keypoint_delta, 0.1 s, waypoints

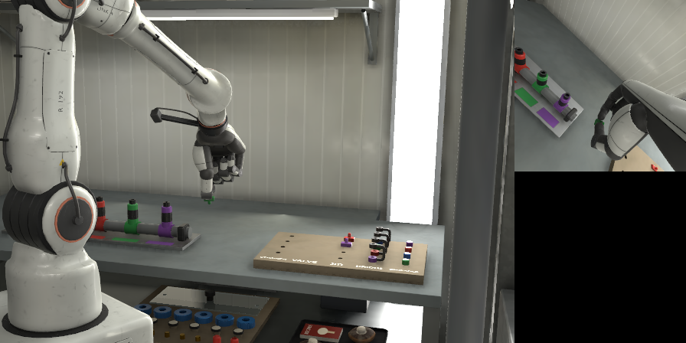R -108 358 1512, 0 100 -1, 9 1 100, 0, tips 24 50 155, 26 79 157, 10 64 89, -15 60 79, -31 59 72. Base. Camera 472, 0 19 98, 100 -1 0

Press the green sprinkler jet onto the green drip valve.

R451490516499500506498500497t501508496i500491495m500500500r500500500l501500500 B500500500
